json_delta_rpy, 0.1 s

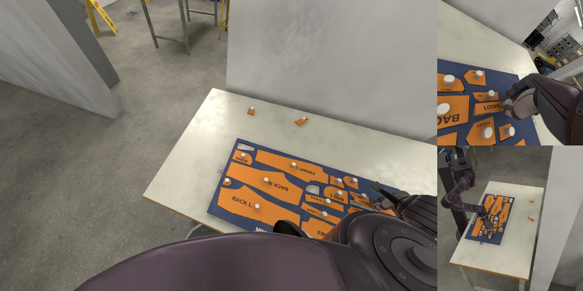R 145 -499 849, 0 1 -100, 33 -94 -1, 6, tips 12 30 104, 20 48 106, 5 48 105, -8 35 51, -18 33 47. Base. Camera 117 -13 1340, 53 -7 -85, -14 -99 0

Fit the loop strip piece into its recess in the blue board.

{"arm": {"position": {"x": -0.5, "y": -0.5, "z": -2.0}, "grip": 0.00}}
